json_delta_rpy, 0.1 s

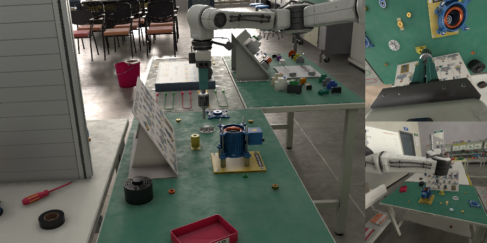R 837 -240 981, 0 0 -100, 1 100 0, 9. Base. Camera 917 1109 1369, 0 -93 -36, -100 2 -5

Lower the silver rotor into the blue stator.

{"arm": {"position": {"x": -11.8, "y": 15.5, "z": 12.3}, "grip": 0.00}}
